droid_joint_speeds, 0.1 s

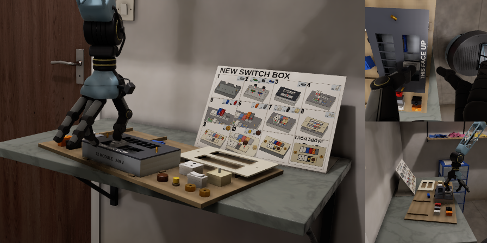R joints 67 43 48 122 -56 37 -147, 542 -262 95, 3 -1 -100, -97 22 -4, 49, tips 0 -37 174, 30 125 157, 0 36 178, -30 125 157. Torso joints 528. Camera -355 -970 374, 86 46 -20, 48 -88 4

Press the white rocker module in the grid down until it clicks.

[0.03, -0.06, 0.07, 0.00, 0.08, 0.05, -0.04, 0.58, 0.000, -0.040, 0.001, 0.000, 0.000, 0.000, 0.000, 0.040, 0.000, 0.000, 0.000, 0.000, -0.001]
